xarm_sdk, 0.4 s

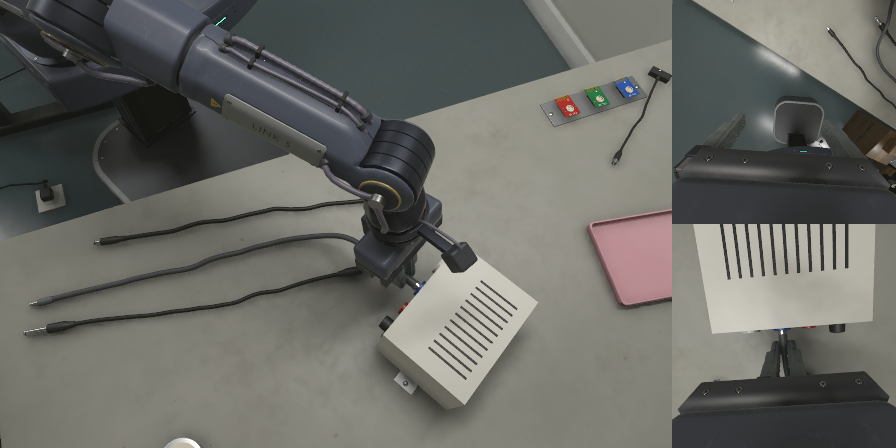R 720 -73 854, 25 2 -97, 6 -100 0, 10. L 458 176 1082, 0 0 -100, 0 -100 0, 110. Camera 784 -306 1491, -25 32 -91, 72 70 4
right.set_servo_cartesian([719.8, -73.3, 854.1, -180.0, -14.7, 3.5])
right.set_gripper_position(80)
left.set_servo_cartesian([457.8, 175.7, 1082.2, 180.0, 0.1, 0.0])
left.set_gripper_position(850)

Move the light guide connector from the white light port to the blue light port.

right.set_servo_cartesian([725.6, -72.7, 854.3, -179.9, -15.3, 3.6])
right.set_gripper_position(3)
left.set_servo_cartesian([457.5, 175.6, 1082.3, 180.0, 0.1, 0.0])
